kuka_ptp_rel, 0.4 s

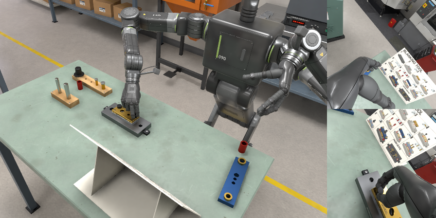R joints 88 68 -103 115 71 -40 19, 441 -239 66, 0 1 -100, 81 58 1, 11, tips 11 34 124, 25 56 124, 8 63 125, -10 43 56, -22 42 51. L joints 69 59 -25 138 69 -103 144, 404 214 370, 57 -68 -47, -55 -73 40, 96, tips 15 12 123, 21 -106 124, 4 -106 125, -13 -107 122, -28 -104 102. Torso joints 345. Base. Camera 1087 369 816, -63 -45 -63, -61 79 5

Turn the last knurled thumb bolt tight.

R: PTP_REL {A1 0.25, A2 0.05, A3 0.19, A4 0.10, A5 0.34, A6 -0.34, A7 -0.12}
R: GRIP(11.1)
R: SET_thumb({thumb_x -11.4, thumb_y -36.4, thumb_z 17.0})
R: SET_index({index_x 4.8, index_y 14.3, index_z 5.6})
R: SET_middle({middle_x 2.3, middle_y 20.3, middle_z 10.1})
